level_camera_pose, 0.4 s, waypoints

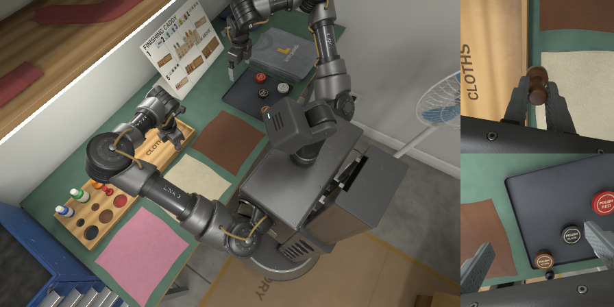R 12 765 795, 0 100 0, 56 0 83, 110. L -252 849 482, 0 100 0, 69 0 -72, 20. Base. Camera 958, -4 89 45, 100 4 0
R503691449500600500556500583110 L437712371500600500569500428020 B500500500

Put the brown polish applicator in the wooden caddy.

L407713344500600500584500446015
